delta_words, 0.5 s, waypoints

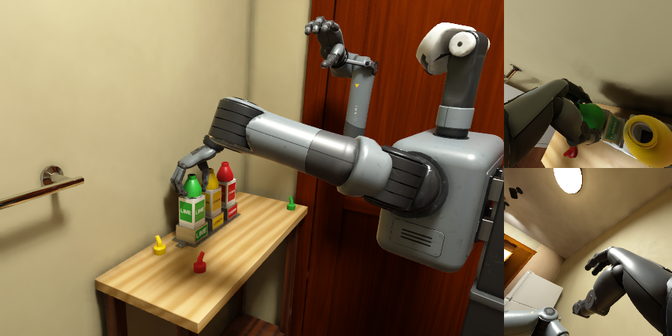R 176 -51 928, -48 32 -82, -27 -94 -21, 68, tips 17 4 124, 27 89 125, 6 89 125, -16 89 121. L -163 357 975, 1 100 0, 94 -1 35, 49, tips 17 -13 124, 26 -79 125, 6 -79 124, -15 -72 121. Base. Camera 521, 1 28 96, 100 -4 0

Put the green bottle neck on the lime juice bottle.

R near 1 tipaway 0 open 1t500500500i500499500m500500500r500500500 L right 1 down 2 cw 54 close 15t501482498i499509499m500507499r500500500 B500500500
